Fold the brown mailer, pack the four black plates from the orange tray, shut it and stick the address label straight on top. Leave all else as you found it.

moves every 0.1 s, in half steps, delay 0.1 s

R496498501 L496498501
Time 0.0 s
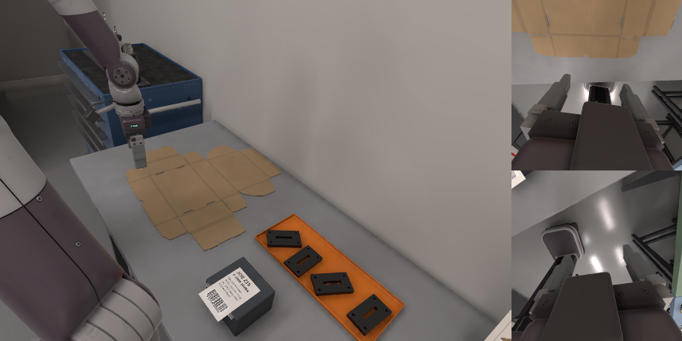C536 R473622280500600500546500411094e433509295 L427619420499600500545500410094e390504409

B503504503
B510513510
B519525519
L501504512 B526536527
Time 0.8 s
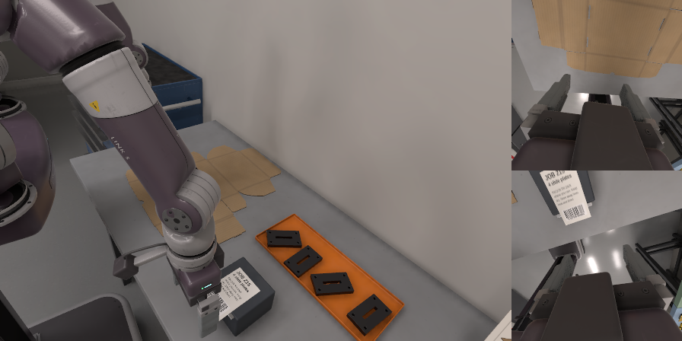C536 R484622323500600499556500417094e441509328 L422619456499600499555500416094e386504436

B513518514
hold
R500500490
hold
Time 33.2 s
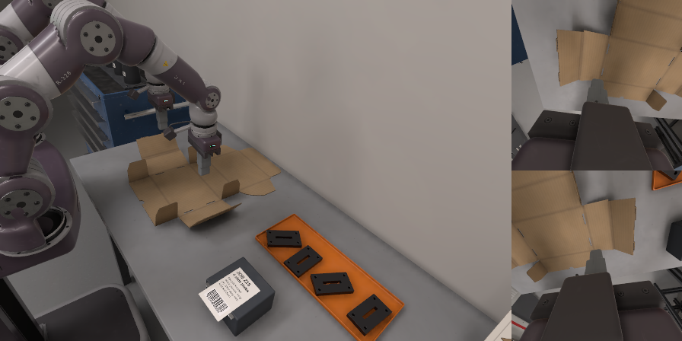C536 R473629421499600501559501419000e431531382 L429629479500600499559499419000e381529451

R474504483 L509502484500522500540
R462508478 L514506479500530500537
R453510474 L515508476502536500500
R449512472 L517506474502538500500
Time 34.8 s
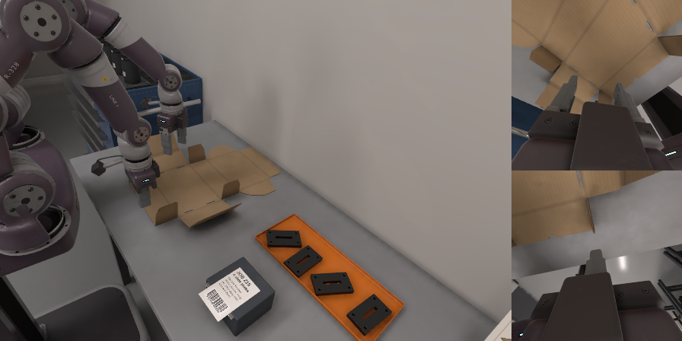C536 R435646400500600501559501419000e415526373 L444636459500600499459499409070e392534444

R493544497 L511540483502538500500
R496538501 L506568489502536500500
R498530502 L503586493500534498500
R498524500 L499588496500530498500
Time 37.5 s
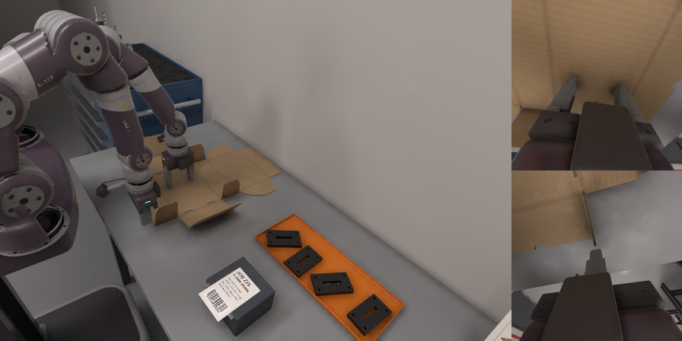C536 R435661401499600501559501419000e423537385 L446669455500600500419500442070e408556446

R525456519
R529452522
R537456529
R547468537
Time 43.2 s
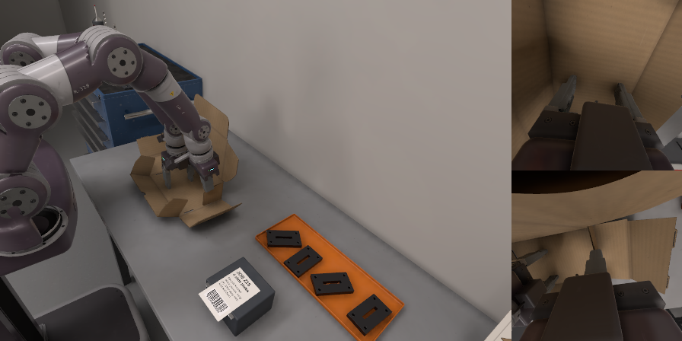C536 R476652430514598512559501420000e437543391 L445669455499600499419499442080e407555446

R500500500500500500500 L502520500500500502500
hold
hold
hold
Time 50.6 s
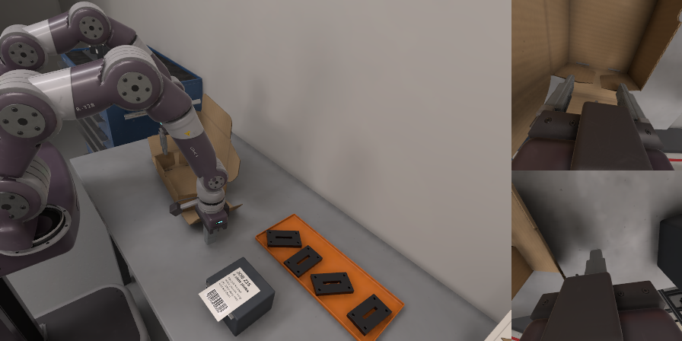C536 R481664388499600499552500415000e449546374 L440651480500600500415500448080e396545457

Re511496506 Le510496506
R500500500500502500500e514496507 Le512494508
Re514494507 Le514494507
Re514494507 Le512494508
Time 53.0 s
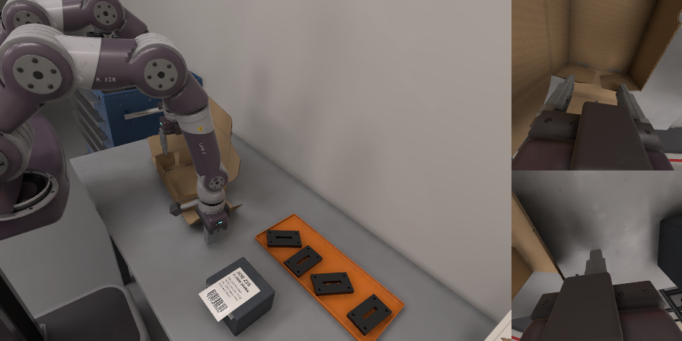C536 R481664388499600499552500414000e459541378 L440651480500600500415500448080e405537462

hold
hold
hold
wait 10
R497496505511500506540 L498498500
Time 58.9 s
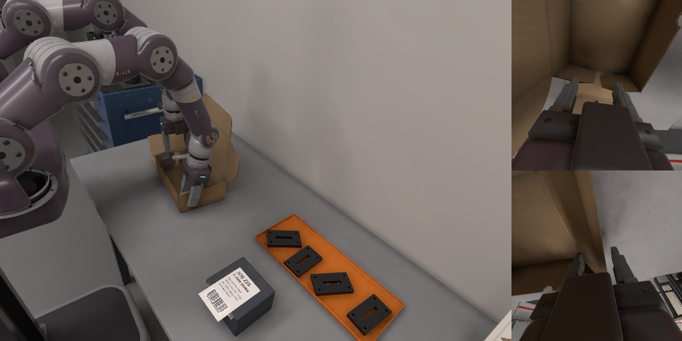C536 R460661426476596485552500415052e448545407 L440651481501600500415500448064e405537462

R501506496491500516500
hold
hold
R503504493500500500460
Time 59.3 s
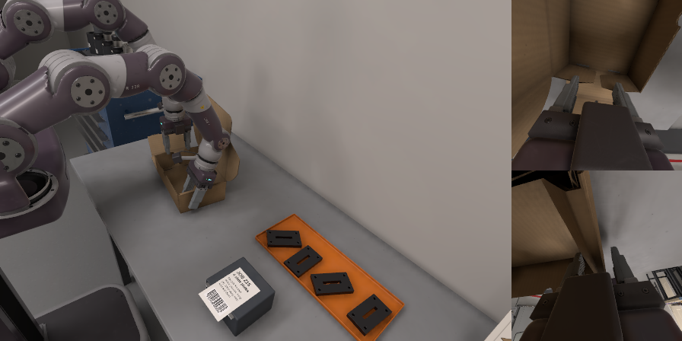C536 R460663426466592480552500415052e451553407 L440651481500600500415500448064e405537462

R504508489498500500460
R502508491498500498460
R500506492500500498490
R501504494498502498490
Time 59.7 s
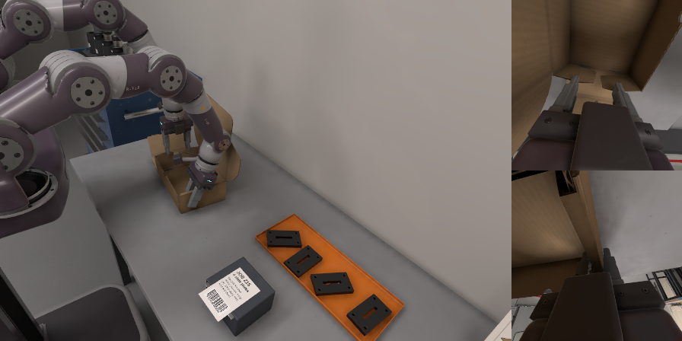C536 R460663425466592481552501415024e452554407 L440651481501600500415500448064e405537462

R501500494496502499490
R501500494497500497490
R501500494497500497490
R499500496495500497490
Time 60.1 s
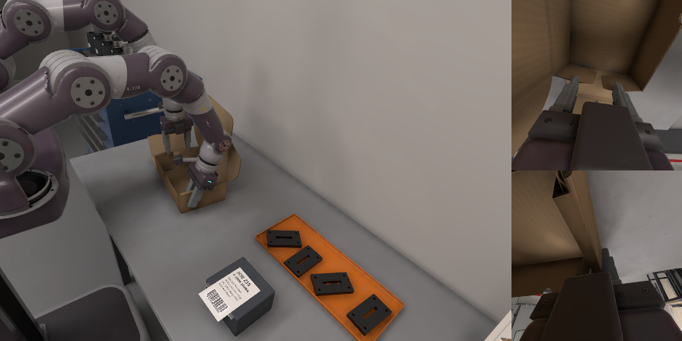C536 R461663425466592482552502415021e452554406 L440651481501600500414500448064e405537462

R499500496495500497490
R499500496495500497490
hold
hold
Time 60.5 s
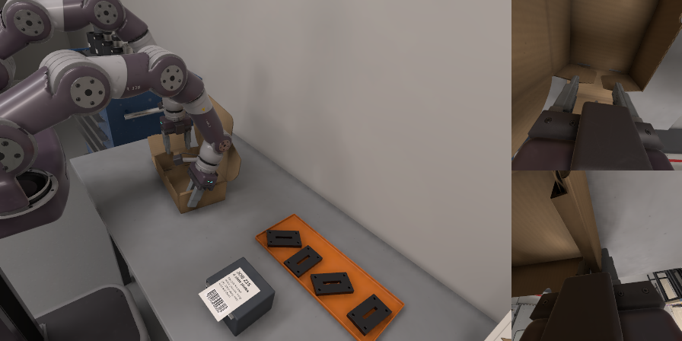C536 R461663424466592481552502415019e452553406 L440651481501600500414500448064e405537462

R499502496495500497510
R499502496495500497506
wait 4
R500502498
hold
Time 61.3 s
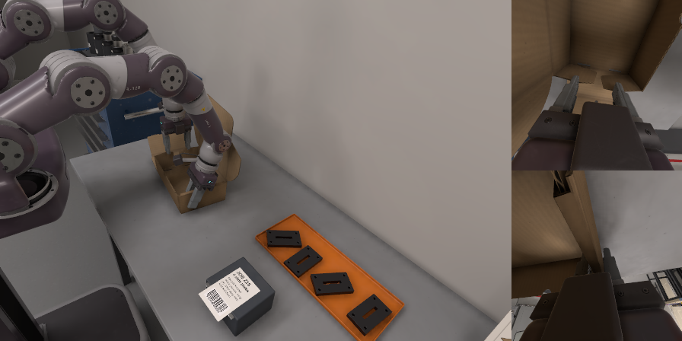C536 R461664424466592480552501415025e452554407 L440651481501600500414500448064e405537462

R500502498
R500508498
R498510498
R498506498
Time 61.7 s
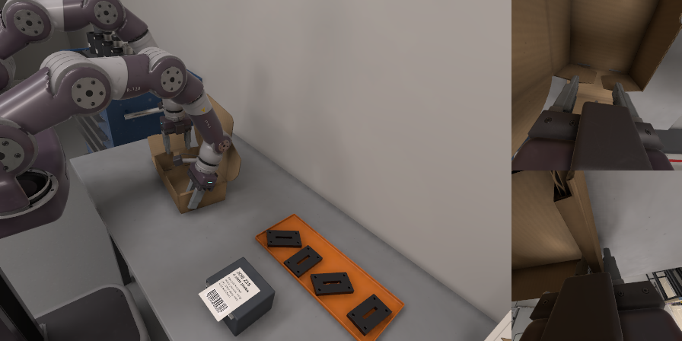C536 R461665424467592480552500415026e452555407 L440651481501600500414500448064e405537462

hold
hold
hold
R500500498500500500474
hold
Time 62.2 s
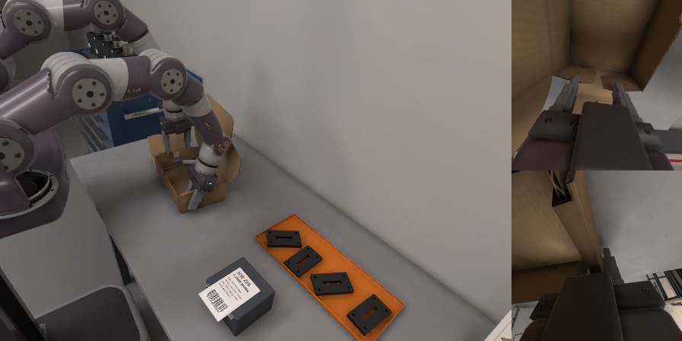C536 R460665424467592480552500415026e452555407 L440651481501600500415500448064e405537462

hold
hold
hold
R498498500
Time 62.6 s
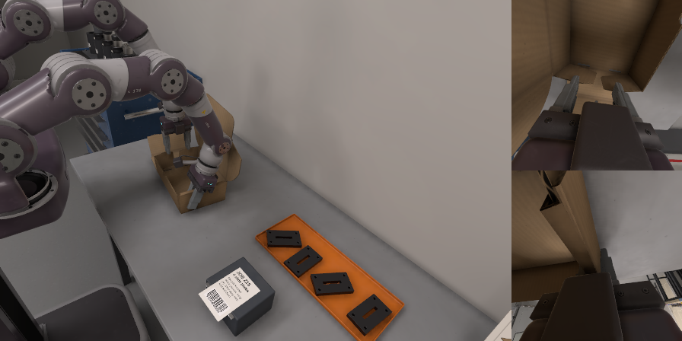C536 R461665424466592480552501415016e452555407 L440651480501600500414500448064e405537462

hold
R498496500
R498496500
R498496500
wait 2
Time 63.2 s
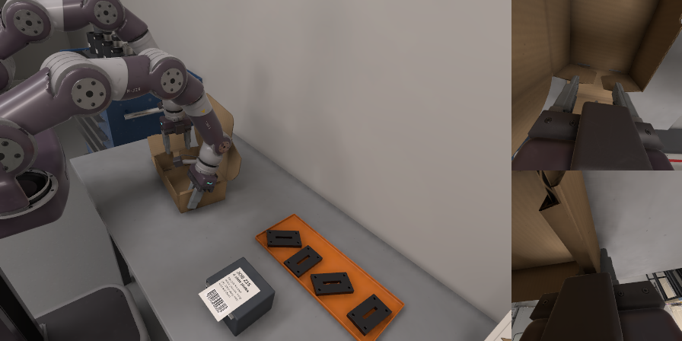C536 R461665424467592480552500415015e452555407 L440651481501600500414500448064e405536462

hold
R500500500500500500510
R500502498500500500505
hold
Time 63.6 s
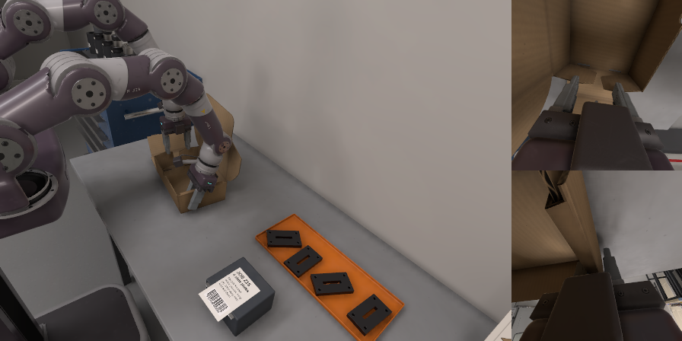C536 R461665424466592480552500415025e452555407 L440651481501600500414500448064e405536462

R500500498
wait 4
R500502498500500500479
R500504498
hold
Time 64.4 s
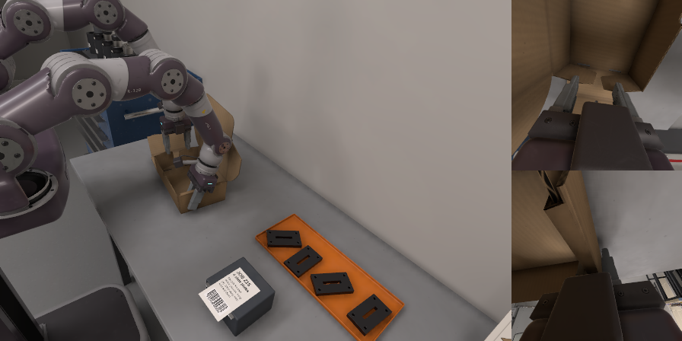C536 R461665424466592480552501415017e452555407 L440651481501600500415500448064e405536462

R500502498498502498500
R498500498
R498498498
hold
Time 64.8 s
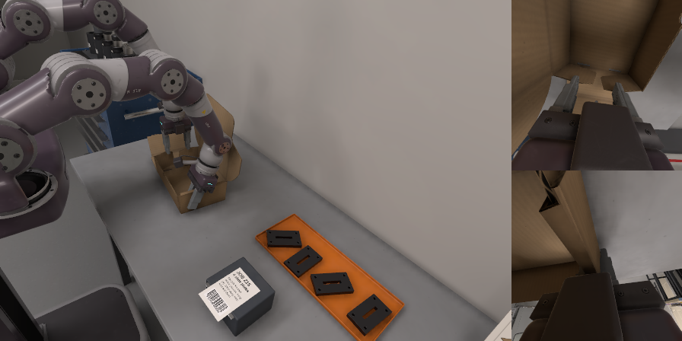C536 R461665424466592480552500415015e452555407 L440651481500600500415500448064e405537462

hold
hold
hold
hold
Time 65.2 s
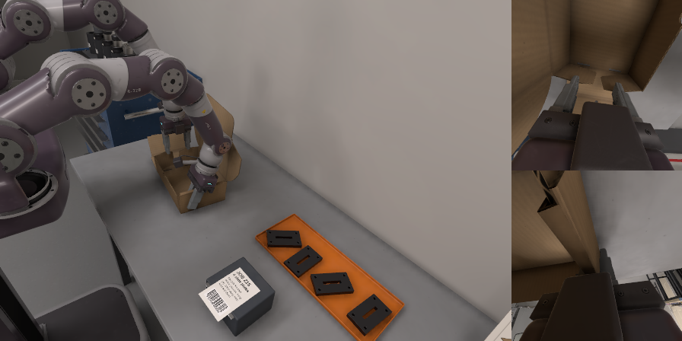C536 R461665424466592480552500414014e452555407 L440651481500600500414500448064e405536462

hold
R498498500502500502500
R498496500505500503500
R498496500507500503500
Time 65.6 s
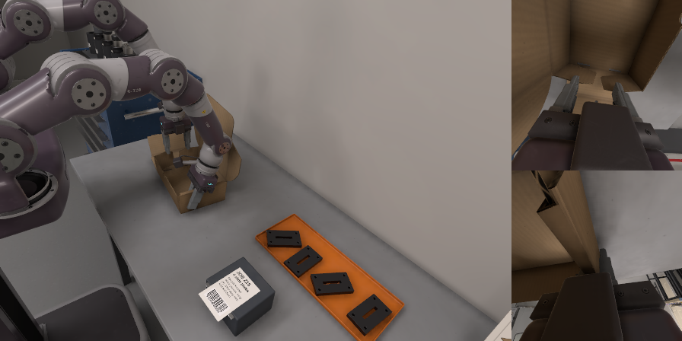C536 R461665423466592480552501415013e452555406 L440651481500600500414500448064e405536462

R498496500507500505500
R500496502507500505500
hold
R500496500500502500500
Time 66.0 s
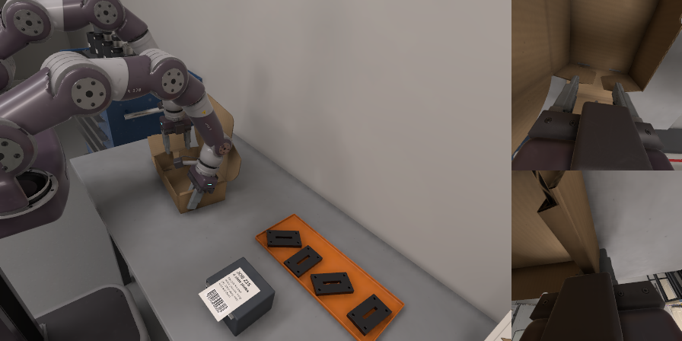C536 R461665424465592482552503415014e453555406 L440651481500600500415500448064e405536462

R500498500495502497500
R498498500497502497500
R498498502
hold
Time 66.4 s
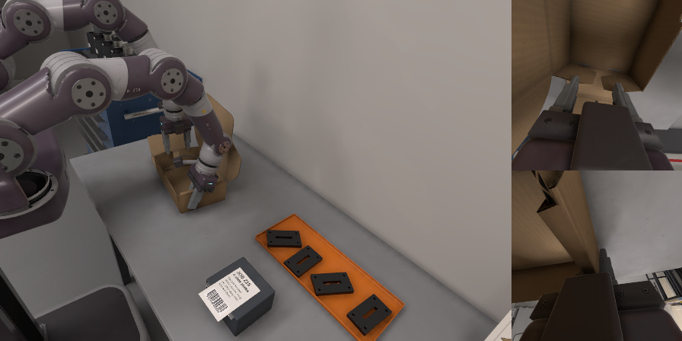C536 R461665423467592479552500415013e452555407 L440651481500600500414500448064e405536462

hold
R498500500500500500505
R500502500
R498508500
R498512500
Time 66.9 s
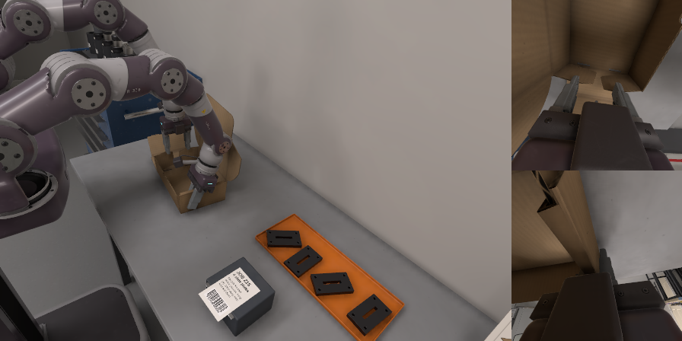C536 R461665423467592479552500415013e452555407 L440651480500600500414500448064e405537462

R498518500
R498522500
R498522498
R496522499
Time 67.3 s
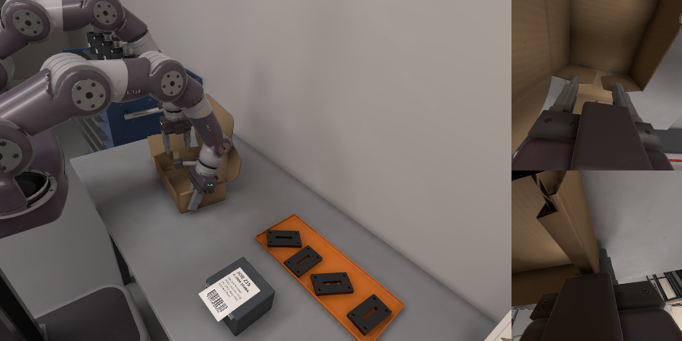C536 R461667424468592480552500415014e453557407 L440651480500600500415500448064e405537462

R495522497
R493522497
R493522497
hold
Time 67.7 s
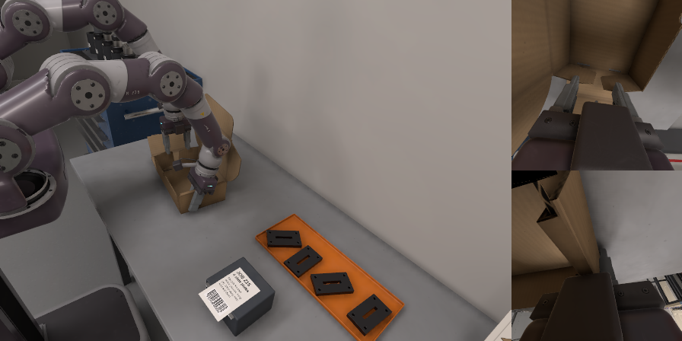C536 R462668424470593481552500415014e452557407 L440651480500600500415500448063e405537462

hold
R493520495495502507510 L496476499500486500460
R493522495 L492446502500470500460
R493522495 L488446511500464500460
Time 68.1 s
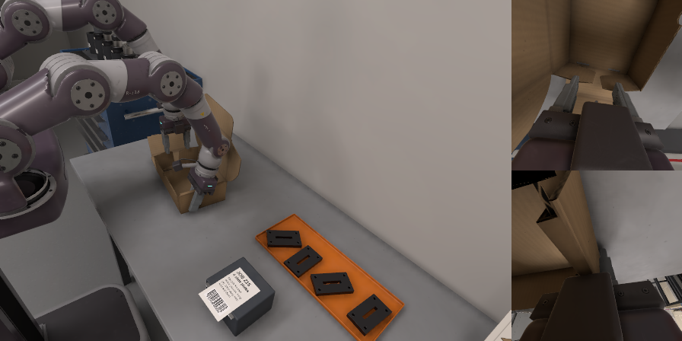C536 R462668424470594481552500415015e452557407 L440649480500600500417500445065e404535462

L482466518498464500464
L477482526498462500500
L470496529500462500500
L470500529500464500500
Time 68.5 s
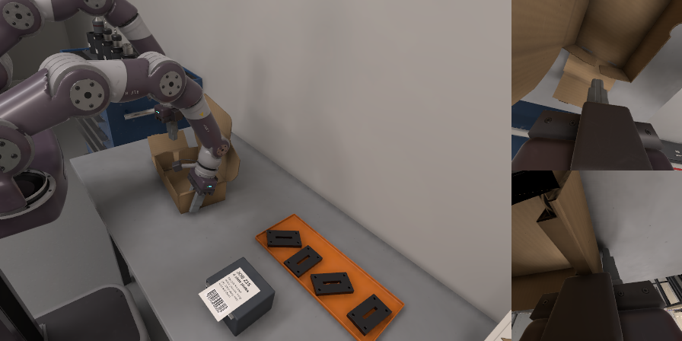C536 R462668424471594482552500415023e452557407 L435641484501600500436500423000e399528463

L469500527500464502500
L469500527500464502500
L470500529500462500500
L470500529500462500500
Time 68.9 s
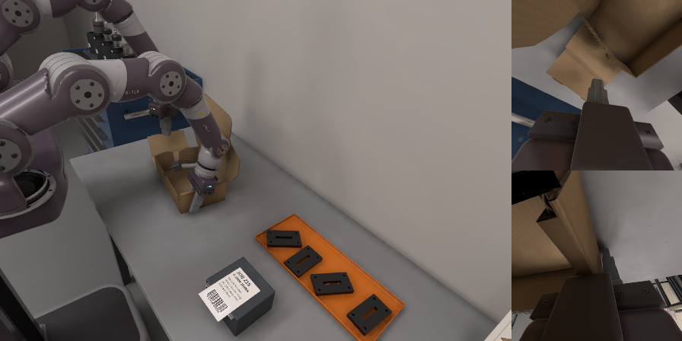C536 R462668424471594482552500415023e452557407 L428641490501600500460500408000e395527467

L470500529500464502500
L470500529498464502500
L470500529498464500500
L470502529500462500500
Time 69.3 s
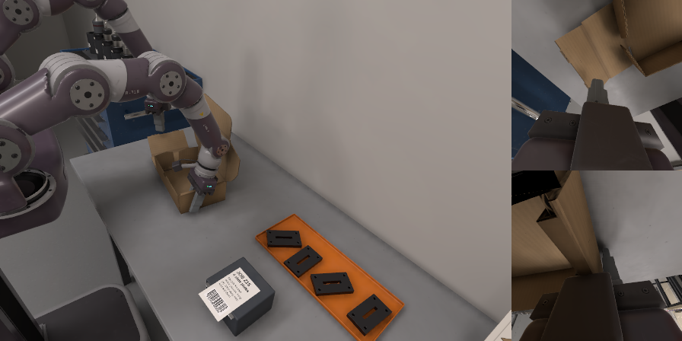C536 R462668424471594482552500414023e452557407 L421641496500600500488500401000e391526471

L469502527500462502500
L469500527500464502500
L470502529500464502500
L471516527500462500500
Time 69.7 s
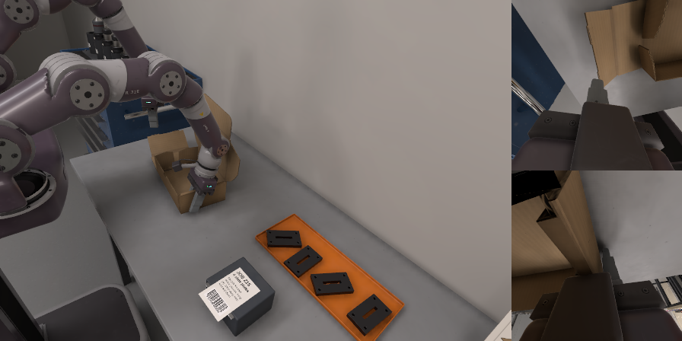C536 R462668424471594482552500414023e452557407 L414641503500600500517499401000e387526475

L478536521500464500500
L486566511500470502500
L497586505502476502500
L502582500502482500500
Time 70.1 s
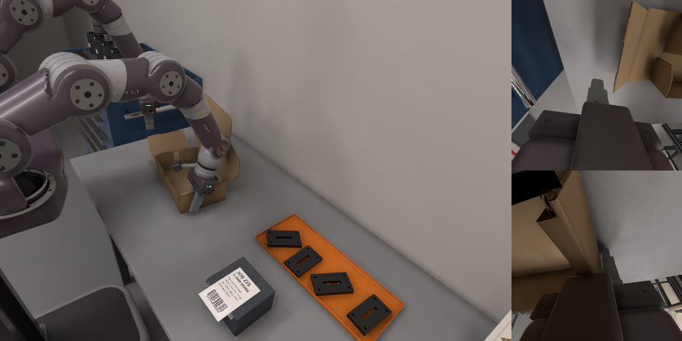C536 R462668424471594482552500414023e452557407 L408649507500600499542499409000e386532480

L503564497500488500500
L502536498500494500500
hold
hold
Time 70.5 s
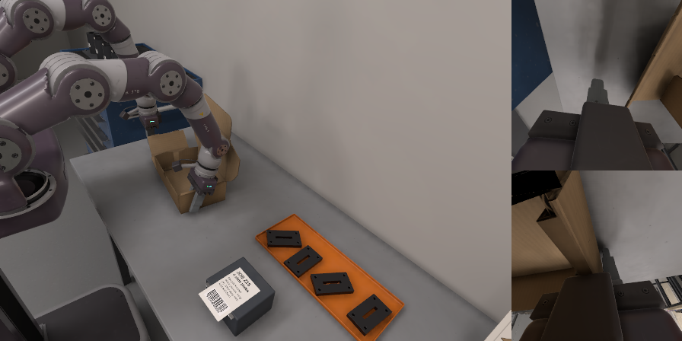C536 R462668424471594482552500414023e452557407 L408663507500600499552500414000e389544484

hold
hold
hold
L504500501
L506500501
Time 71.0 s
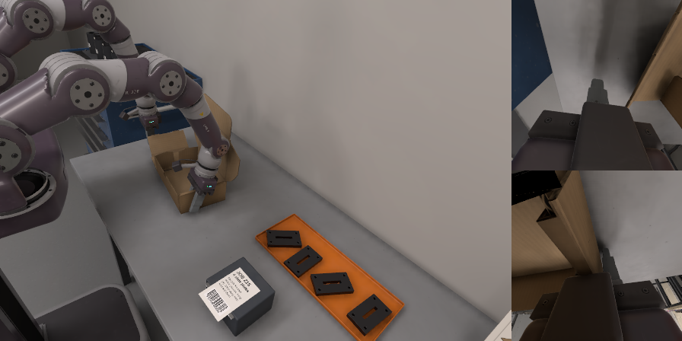C536 R462668424471594482552500414023e452557407 L408663507500600500552500414000e389543484

L506502501
hold
L502500500
hold
L502500500495498497540
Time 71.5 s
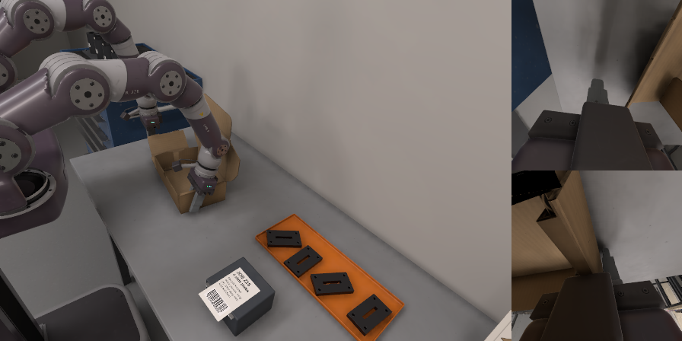C536 R462668424471594482552500414023e452557407 L409663507500600500551500414000e389544484

L502500498486498491540
L505496493477500487540
L510488488471502482513
L514478480469500480500
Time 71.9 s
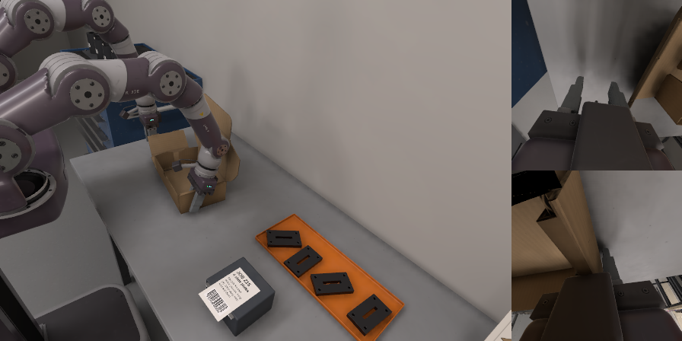C536 R462668424471594482552500414023e452557407 L409663506506599490552488415048e387545487

L522472471469500480500
L530468459471500480500
L535468447471500482500
L540470440477500487500
